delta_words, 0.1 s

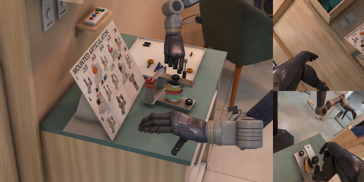R 182 904 1499, -1 100 0, 8 0 -100, 25, tips 15 20 106, 17 75 108, 7 44 66, -10 41 59, -22 40 53. L 86 776 937, -65 74 17, 72 67 -19, 96, tips 15 12 123, 21 -106 124, 4 -106 125, -13 -107 122, -28 -104 102. Base. Camera 1054, 2 56 83, 100 -3 0

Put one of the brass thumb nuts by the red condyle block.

R right 13 up 34 away 34 cw 2 open 2t500499500i500501500m500500506r500499505l500500502 L right 1 B500500500
